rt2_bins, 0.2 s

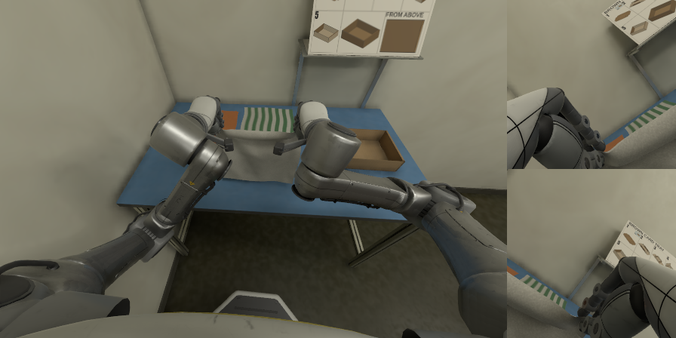R 577 -89 1072, 53 0 -85, 85 0 53, 0, tips 17 41 133, 26 54 136, 4 52 135, -11 51 131. L 579 150 1073, 53 0 -85, -85 0 -53, 0, tips 16 -36 133, 25 -50 134, 8 -49 134, -11 -51 131. Base. Head 5 50. Camera 132 6 1415, 64 6 -77, 9 -100 0

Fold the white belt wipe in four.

0 127 126 130 128 127 128 255 128 128 128 128 128 128 128 128 128 128 128 128 127 126 129 128 128 128 255 128 128 128 128 128 128 128 128 128 128 128 128 128 128 128 128 128
